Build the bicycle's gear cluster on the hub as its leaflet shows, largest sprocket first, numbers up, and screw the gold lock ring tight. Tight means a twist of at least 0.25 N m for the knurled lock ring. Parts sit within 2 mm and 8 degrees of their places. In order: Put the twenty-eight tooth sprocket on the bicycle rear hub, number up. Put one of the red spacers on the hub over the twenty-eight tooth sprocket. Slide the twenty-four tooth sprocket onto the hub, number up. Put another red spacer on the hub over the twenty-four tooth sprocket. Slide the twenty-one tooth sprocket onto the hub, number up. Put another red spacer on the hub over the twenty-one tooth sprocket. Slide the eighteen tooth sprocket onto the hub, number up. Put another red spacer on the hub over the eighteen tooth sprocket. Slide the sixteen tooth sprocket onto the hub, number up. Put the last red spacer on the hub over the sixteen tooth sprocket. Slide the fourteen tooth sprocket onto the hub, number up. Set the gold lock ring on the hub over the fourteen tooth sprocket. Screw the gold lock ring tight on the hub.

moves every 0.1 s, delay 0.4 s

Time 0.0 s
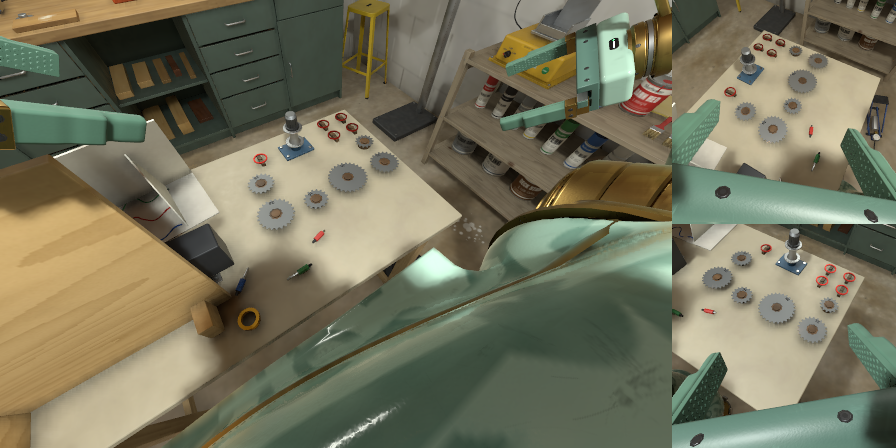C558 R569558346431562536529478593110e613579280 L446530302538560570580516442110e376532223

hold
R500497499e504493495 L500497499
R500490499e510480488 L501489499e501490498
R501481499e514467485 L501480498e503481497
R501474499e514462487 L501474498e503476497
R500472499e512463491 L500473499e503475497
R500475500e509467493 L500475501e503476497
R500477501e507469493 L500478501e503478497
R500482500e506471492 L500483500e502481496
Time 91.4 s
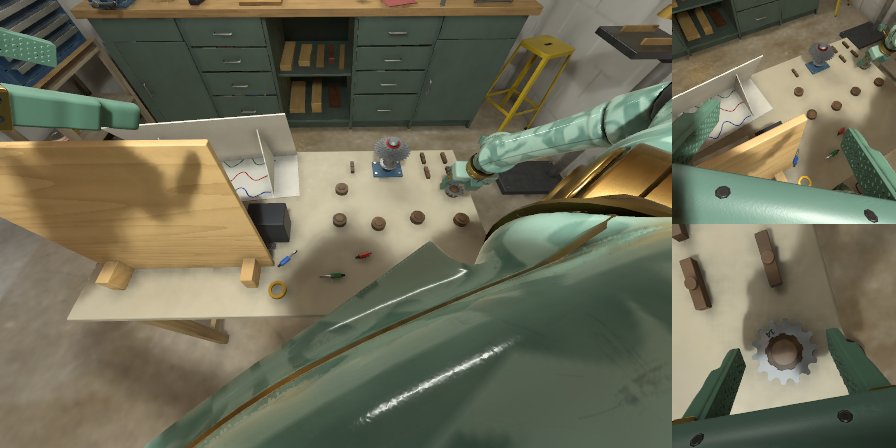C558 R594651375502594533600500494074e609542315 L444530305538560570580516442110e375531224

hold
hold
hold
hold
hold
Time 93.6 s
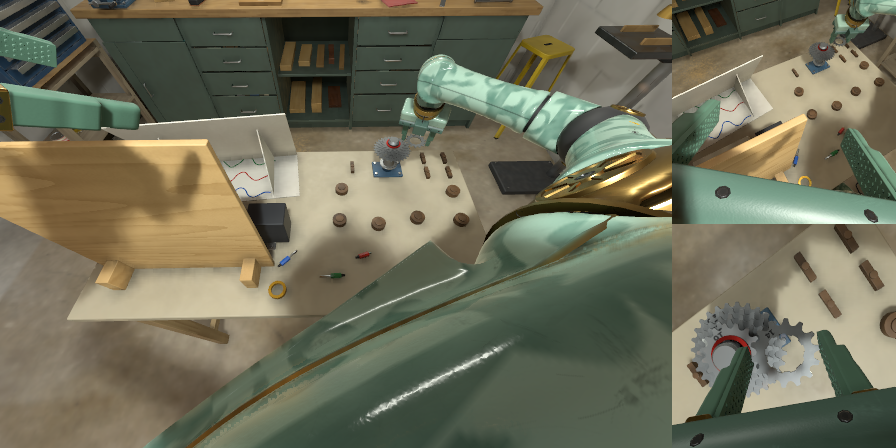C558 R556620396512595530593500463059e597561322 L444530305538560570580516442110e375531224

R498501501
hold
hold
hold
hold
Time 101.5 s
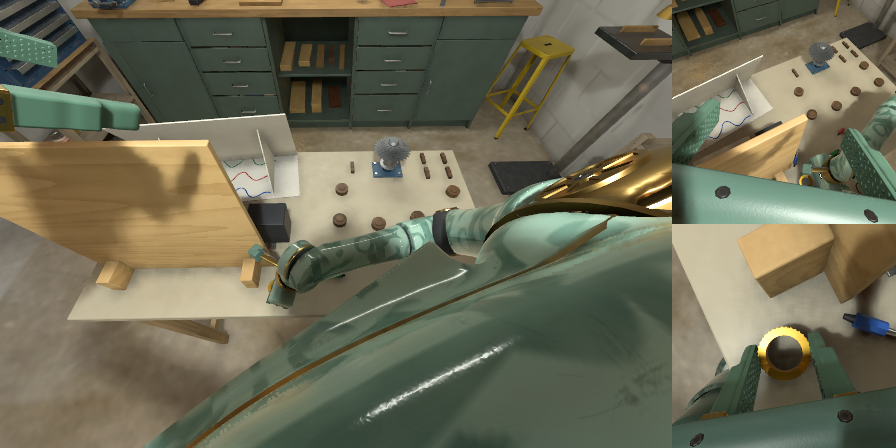C558 R462650294457590509521500598043e556602308 L444530305539560570580515442110e375531224

R534483541500517499500e531480510
R532485546500517499500
R530486546501517500500
R529486547501517500500
R530486547500517500500
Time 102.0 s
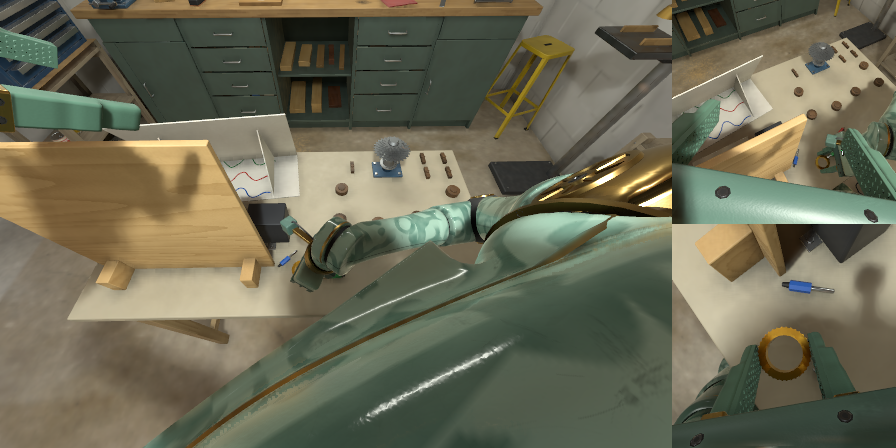C558 R480635303459590518541501591043e571596312 L444530305539560570580516442110e375531224

R530486547500517500500
R530486547500517500500
R530486547501517500500
R529487546501517499500e515478503
R530488546500517499500e512480502
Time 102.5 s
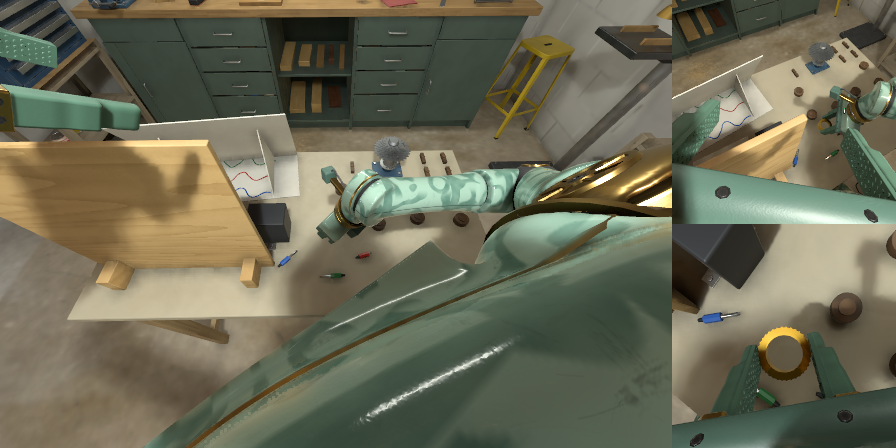C558 R494628325466590528564500577043e586582318 L444530305539560570580516442110e375531224

R530490545500517500500
R531491547501517500500
R530494547501517500500
R531497547500517500500
R531499546500517500500
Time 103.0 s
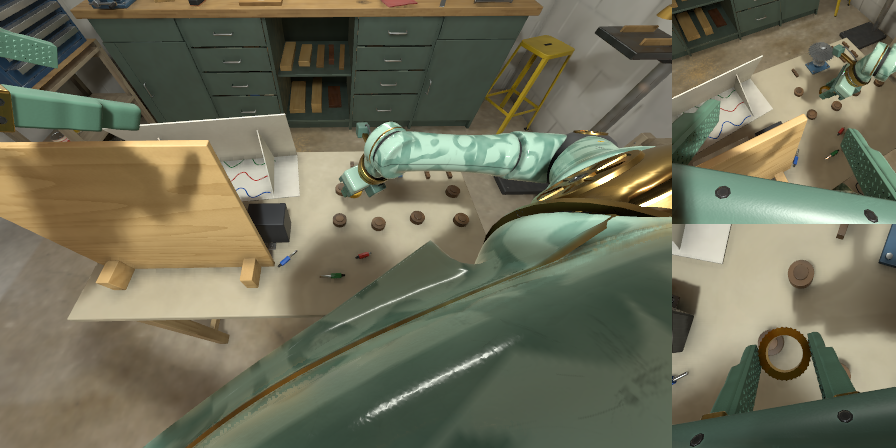C558 R510622349477590537585500553043e595568320 L444530305539560570580516442110e375531224

R531499546501517500500
R530499546501516500500
R529501544501512500500
R525502539501507499500
R520504531
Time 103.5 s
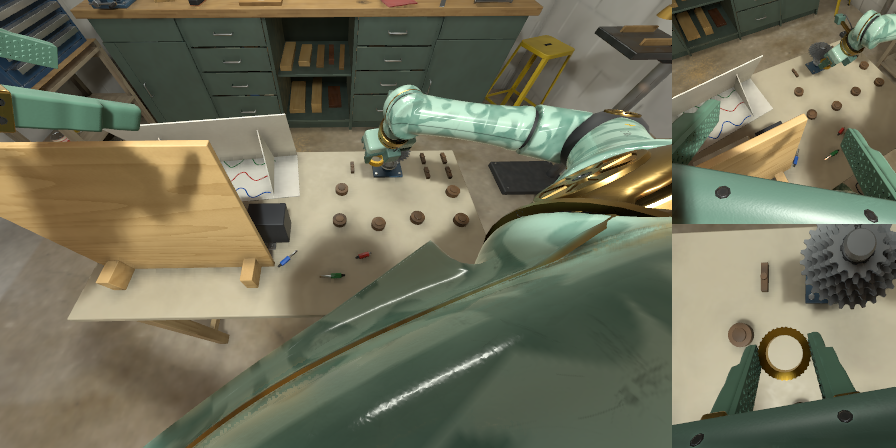C558 R528619377490590542598501521043e598561322 L444531305538560570580516442110e375531224

R514505521
R507503510
R502501503
R500500499500500500500
hold
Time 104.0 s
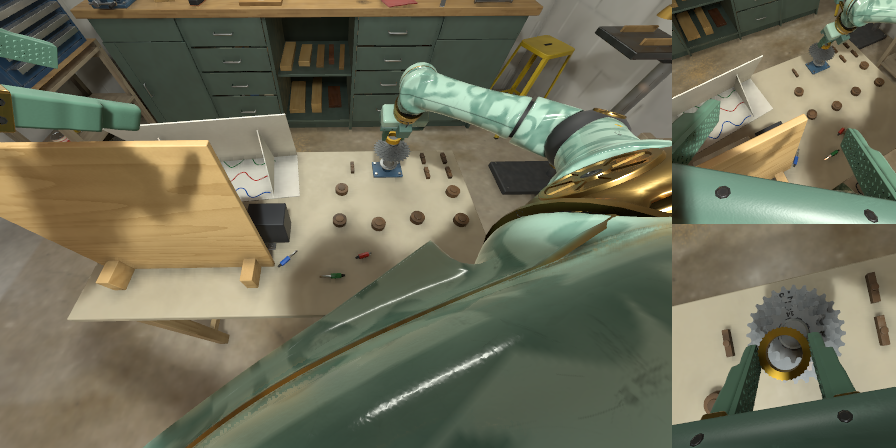C558 R542620398499590543600500503043e594563324 L444531305538560570580516442110e375531224

hold
R500500500
R500502499
R499504499
R499505499
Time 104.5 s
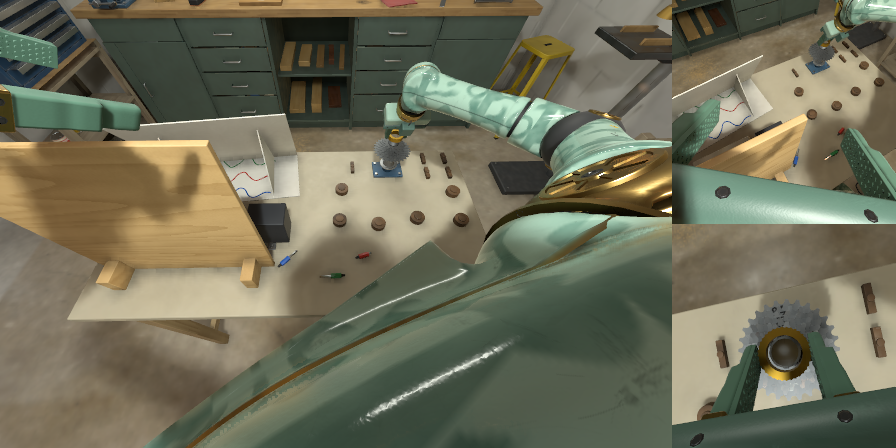C558 R544621401499590544600500503043e594564324 L444531305538560570580516442110e375531224

R500505499
R500505499
R500505499
R500504500
R501504500
R500499500
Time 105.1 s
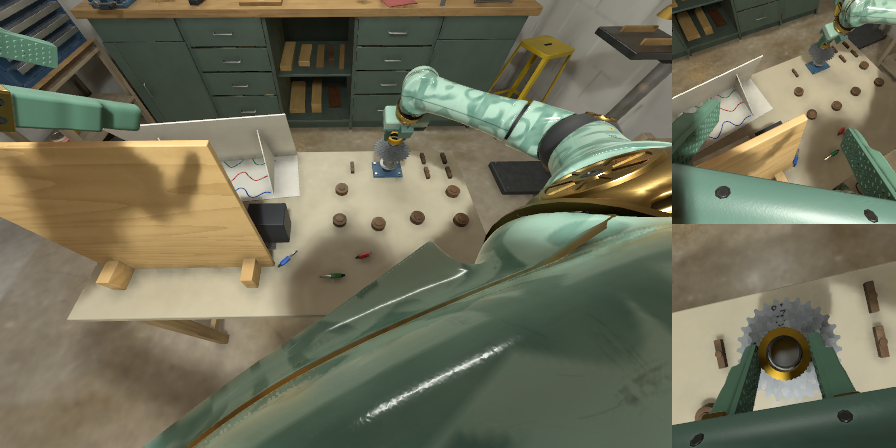C558 R544623401499590544600500503043e593565324 L444531305539560570580516442110e375531224

R501499499
hold
hold
hold
hold
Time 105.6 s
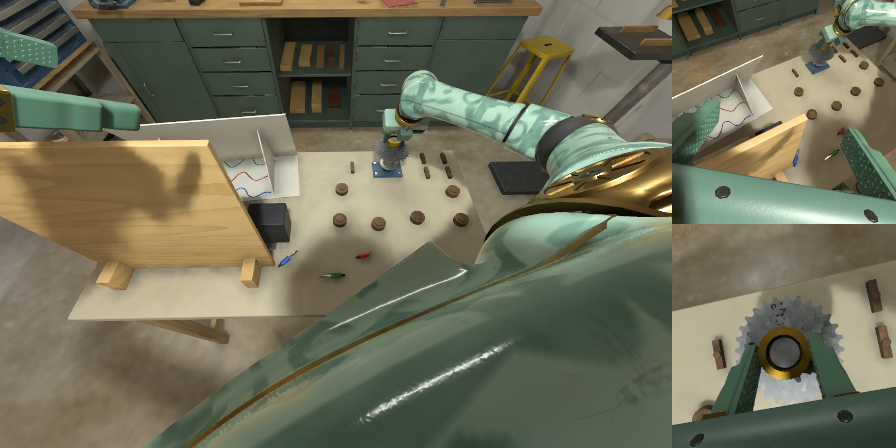C558 R543625401499590544600500503043e593565324 L444531305539560570580516442110e375531224

R501499499500500500529
hold
hold
R500500500
hold
R500500500492492499500
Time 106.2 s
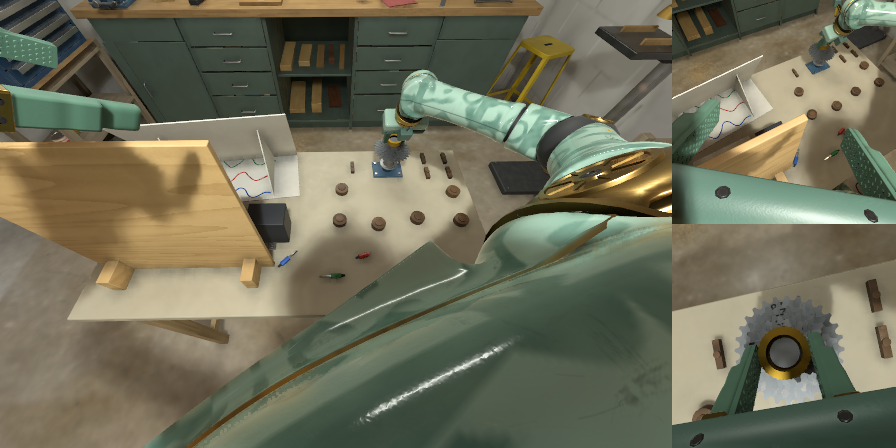C558 R543625401499590544600500503047e593565324 L444531305539560570580515442110e375531224

R500499499482482497500
R499500498476475495500
R499502497475473494500
R499501497480473493500
R499500497486473494500
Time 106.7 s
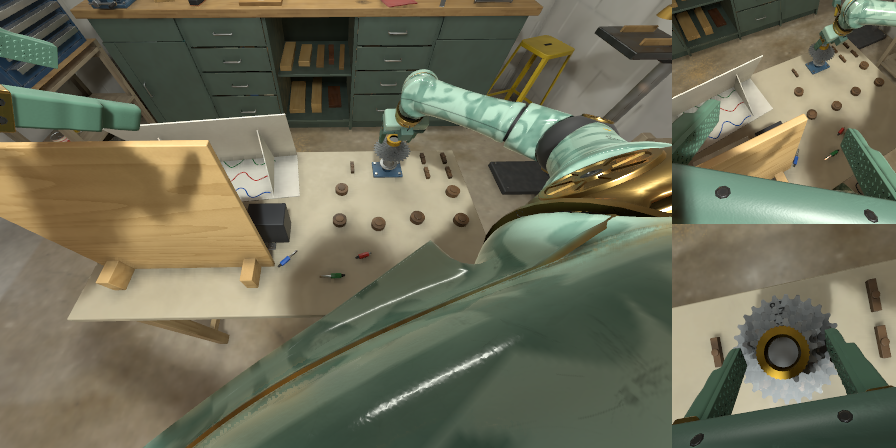C558 R544625401498592540600499508072e592565325 L444531305538560570580516442110e375531224

R500499498493480496500
hold
hold
hold
R500500500500500500483
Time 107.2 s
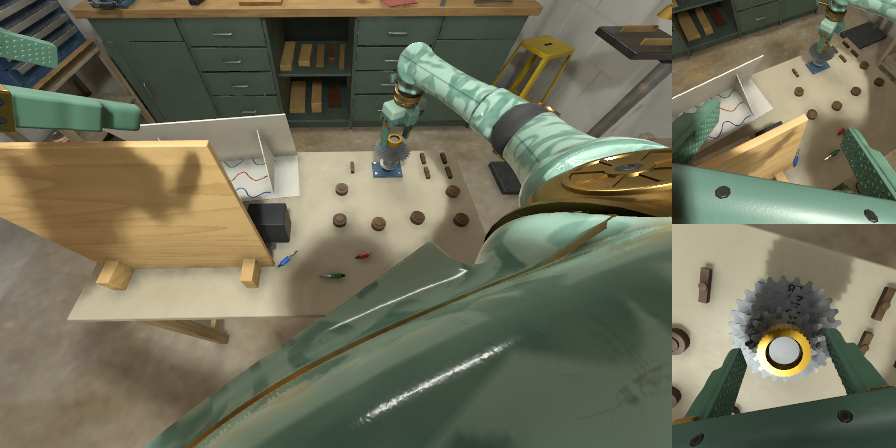C558 R543625400498600504587500549072e576566333 L444531305538560570580516442110e375531223

R501500500
R501500500500500500475
hold
hold
R500500500
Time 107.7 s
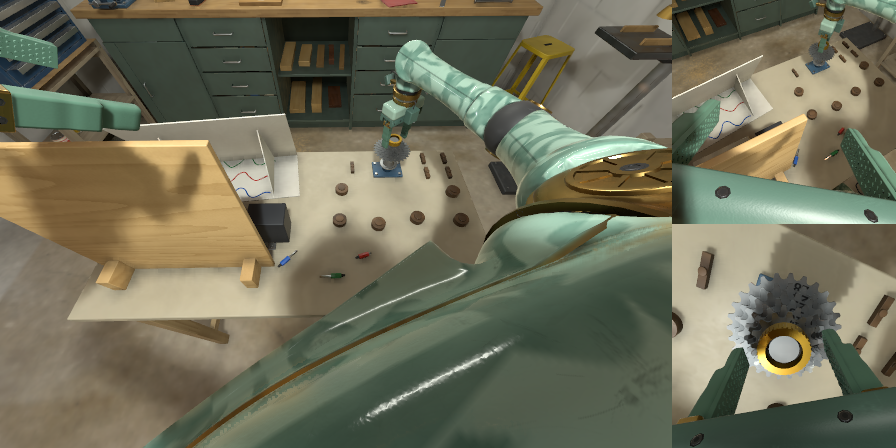C558 R543625400500600500581500559068e574566334 L444531305538560570580516442110e375531224

R500500500500513500500
R500500500500535500500
R500501500500551500500
R501501500500556500500
R501501500500556500500
R501501500500556500500
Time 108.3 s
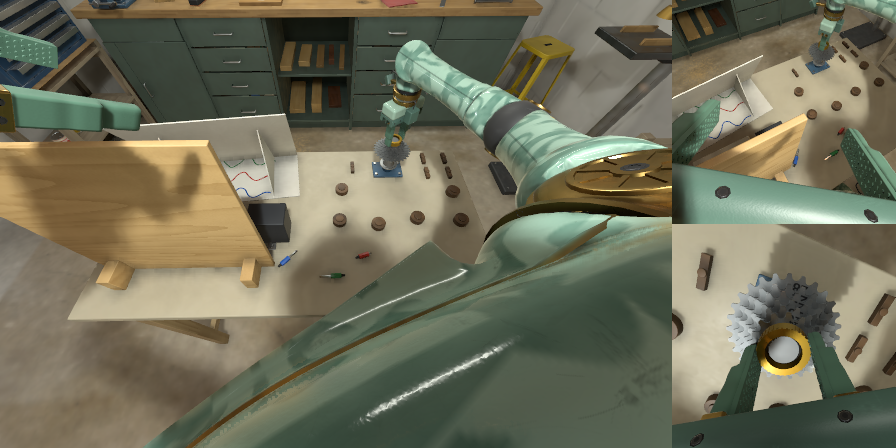C558 R544625400500600500584500554043e574566334 L444531305539560570580516442110e375531224

R501501500500557500500
R501501500500557500500
R502501500500557500500
R502501500500557500500
R502501500500557500500
